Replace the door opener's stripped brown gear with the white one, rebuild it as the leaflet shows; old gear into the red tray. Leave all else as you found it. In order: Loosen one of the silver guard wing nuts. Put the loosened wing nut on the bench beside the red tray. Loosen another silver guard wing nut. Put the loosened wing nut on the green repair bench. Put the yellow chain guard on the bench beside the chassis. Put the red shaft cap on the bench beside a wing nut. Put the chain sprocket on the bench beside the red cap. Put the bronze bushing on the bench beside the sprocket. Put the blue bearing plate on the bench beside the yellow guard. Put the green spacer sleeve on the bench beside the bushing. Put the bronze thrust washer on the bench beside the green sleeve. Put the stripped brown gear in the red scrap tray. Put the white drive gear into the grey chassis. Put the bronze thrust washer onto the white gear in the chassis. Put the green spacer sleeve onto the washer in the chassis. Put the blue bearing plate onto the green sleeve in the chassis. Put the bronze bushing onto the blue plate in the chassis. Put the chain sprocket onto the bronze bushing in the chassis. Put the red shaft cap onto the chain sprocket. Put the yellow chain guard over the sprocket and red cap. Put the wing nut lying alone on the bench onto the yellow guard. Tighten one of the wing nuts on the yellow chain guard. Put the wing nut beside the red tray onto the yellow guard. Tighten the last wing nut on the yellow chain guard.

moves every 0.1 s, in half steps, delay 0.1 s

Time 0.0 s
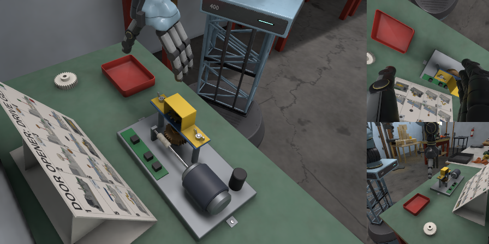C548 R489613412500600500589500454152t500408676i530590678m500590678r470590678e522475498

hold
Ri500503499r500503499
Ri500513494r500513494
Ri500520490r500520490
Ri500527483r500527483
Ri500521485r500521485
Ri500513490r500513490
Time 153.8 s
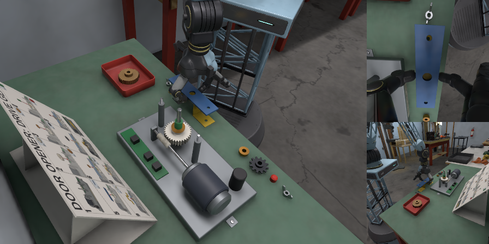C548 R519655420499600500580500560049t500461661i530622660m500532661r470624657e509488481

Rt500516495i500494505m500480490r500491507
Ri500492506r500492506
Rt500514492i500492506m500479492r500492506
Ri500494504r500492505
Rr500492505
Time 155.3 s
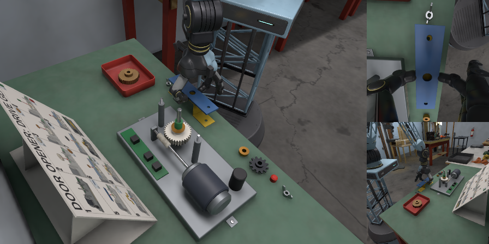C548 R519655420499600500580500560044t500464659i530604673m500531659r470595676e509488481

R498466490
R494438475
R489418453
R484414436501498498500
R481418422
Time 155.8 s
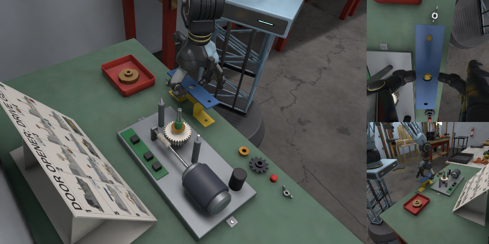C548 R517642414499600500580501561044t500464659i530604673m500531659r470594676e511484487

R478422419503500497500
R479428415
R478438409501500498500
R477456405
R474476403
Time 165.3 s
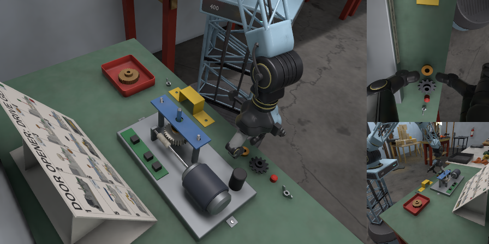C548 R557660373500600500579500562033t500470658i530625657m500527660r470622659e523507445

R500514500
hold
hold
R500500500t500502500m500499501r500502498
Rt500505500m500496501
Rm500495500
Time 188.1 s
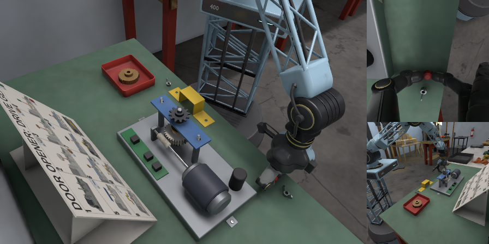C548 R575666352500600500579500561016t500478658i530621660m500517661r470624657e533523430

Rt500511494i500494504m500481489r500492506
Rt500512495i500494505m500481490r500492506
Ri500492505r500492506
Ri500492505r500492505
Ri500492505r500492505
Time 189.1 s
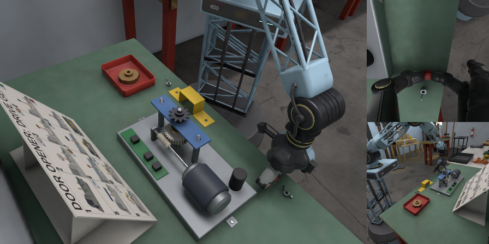C548 R575666352500600500579500561012t500480657i530600674m500516659r470601674e533522430

R470424511
R455408517
R445408520
R437410522
R435408522
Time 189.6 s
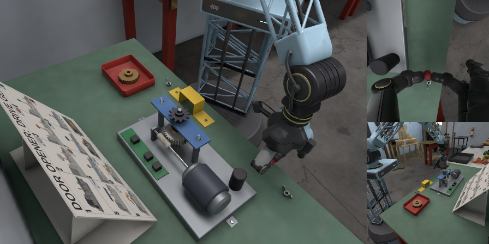C548 R567648355500600499579500561012t500480657i530599675m500516659r470598676e528511440

R434410524
R432414525
R422428527
R411442530
R401462534
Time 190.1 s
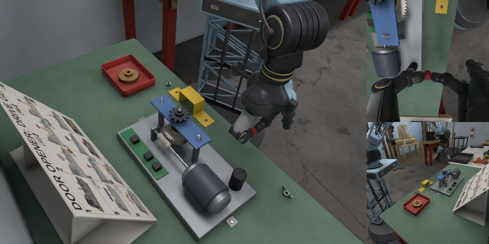C548 R549626361500600499579500561012t500480657i530599675m500516659r470598676e521498457

R398478537
R394492538
R394498538
R398502537
R407506533
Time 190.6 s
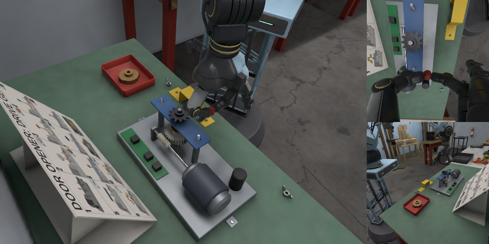C548 R523620370500600500579500561012t500480657i530599675m500516659r470598676e511493470

R430510525
R454510515
R477510508
R490508502
hold
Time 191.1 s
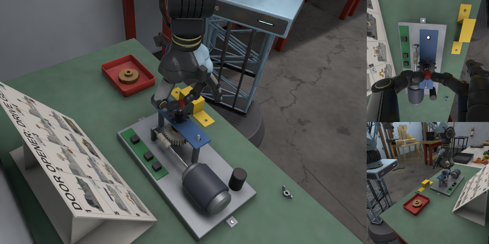C548 R507622376500600500579500561012t500480657i530599675m500516659r470598676e505494475

hold
hold
hold
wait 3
R500502500i500499500m500480489r500500499
R500504500
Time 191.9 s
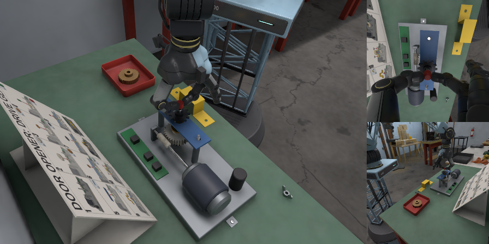C548 R507623376500600500579500561012t500480657i530598675m500516659r470598676e505494475

R500508500i500498500r500499500
R500508500i500497501r500497501
R500510500
R500510500
R500510500
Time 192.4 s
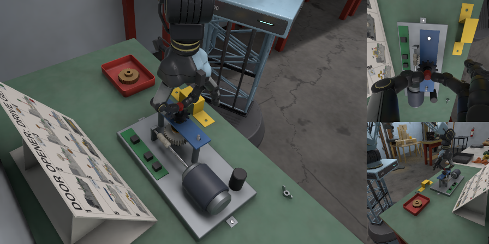C548 R507625376500600500579500561012t500480657i530595676m500516659r470595676e504495474

R500508500
R500508500
R500510500
R500508500
hold
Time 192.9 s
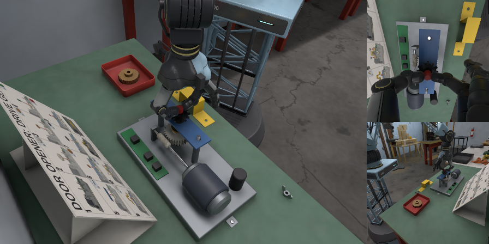C548 R507627376500600500579500561012t500480657i530595676m500516659r470594676e504496473

hold
R500506500
R500508500
R500512500
R500516500
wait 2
R500508502
R500502502
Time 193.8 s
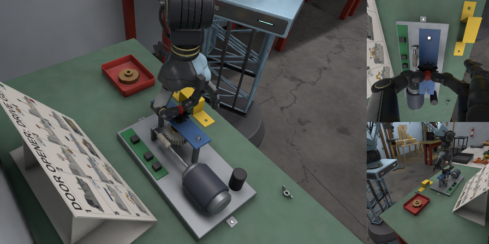C548 R507628376500600500579500561012t500480656i530595676m500516659r470594676e504496473

R500498500
R500494500
R500494500
hold
hold
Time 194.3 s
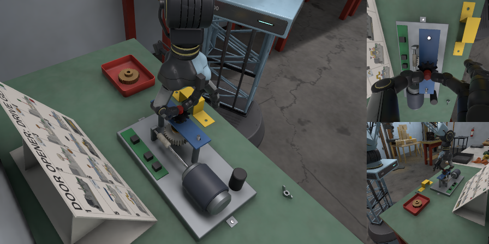C548 R507627376500600500579500561013t500480658i530595676m500516660r470594676e504496473

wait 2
Rt500506497m500489494
R500496500500502500500t500500499m500499500
Rt500499500m500501500
R500498500500500500500
Rt500499499m500500499
Rm500500499
Rt500495500i500502499m500504499r500502499
Rt500493500i500515492m500508499r500515492
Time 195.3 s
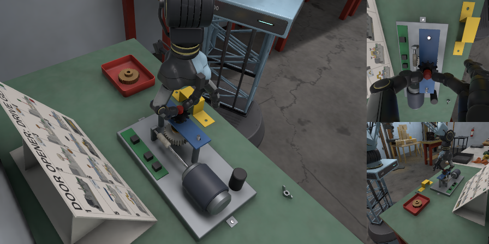C548 R507627376500600500579500561017t500477657i530595676m500518660r470594676e504495473

Rt500496500i500517491m500507500r500520489
Rt500499500i500516490m500503500r500520488
Ri500515489r500515489
R500492502i500513490r500510492
R500484502
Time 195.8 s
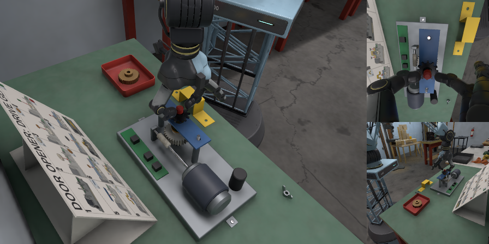C548 R507627376500600500579500561029t500473657i530615664m500525660r470618663e504495473

R500474500r500503497
R498468500500502500500t500498501i500502498m500502501r500502498
R502462508500506500500t500494500m500506500
R507462519500512500500t500491500m500509500
R510476533500524500500t500489504m500511504e517474529
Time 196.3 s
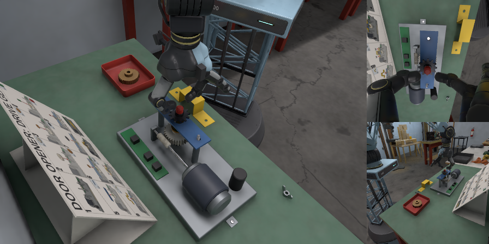C548 R507620377500600500580500559032t500471658i530624657m500527660r470624657e506492476

R510492541500534500500t500489510m500511510
R511508545502536500500t500489514m500511514
R513516544502534500500t500490514m500510513
R511520538500534500500t500490509m500510508
R509520535500536500500t500490504m500510504
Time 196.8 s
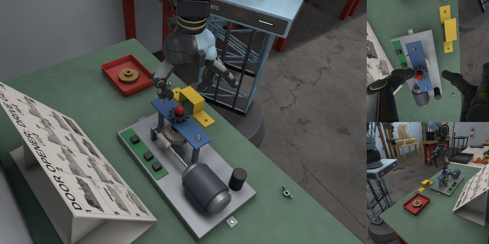C548 R510619386500600500593500536068t500454672i530624657m500545675r470624657e512486483

R508518533500538500500
R510522533502540500500
R511524534502540500500t500498499
R511526536500538500500
R511526538500538500500t500499500
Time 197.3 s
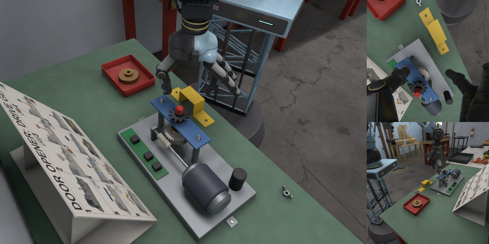C548 R513624395500600500600500502088t500444676i530624657m500555679r470624657e517482484

R510528539500540500500
R509528537500540500500
R510528539500538500500
R511528538500538500500
R511528536500538500500
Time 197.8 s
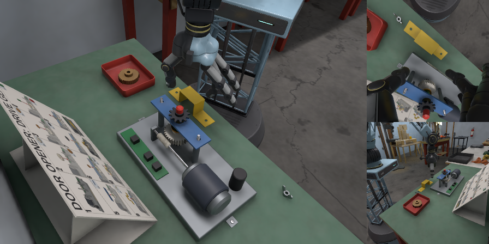C548 R515632405500600500595500468089t500443676i530624657m500555679r470624657e522480485

R511528536500538500500
R509526535502538500500
R508524533502540500500
R507524529500540500500
R506522525500538500500
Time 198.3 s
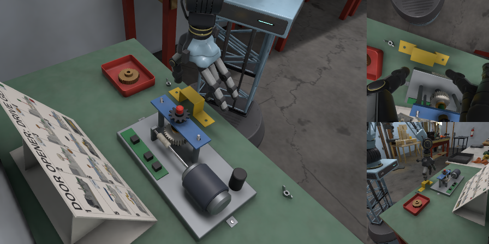C548 R518639414500600500578500437089t500443676i530624657m500555679r470624657e527479484

R505520521500534500500
R503524520500520500500
R503526522
R499520513500500500500
R499512504
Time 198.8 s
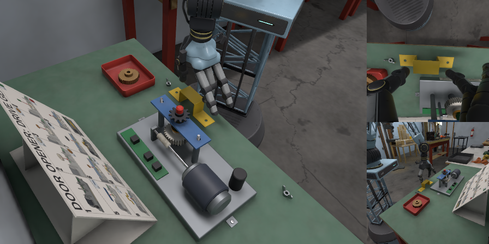C548 R519645419500600500561500421089t500443676i530624657m500555679r470624657e528479482

R498506500
R500502500
hold
hold
hold
R498514499
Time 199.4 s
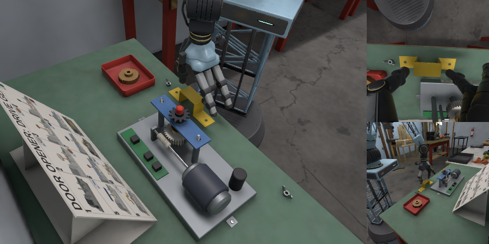C548 R519646420500600500561500421089t500443676i530624657m500555679r470624657e528480481

R495530497
R498542499
R500540500
R500528502
R500514500
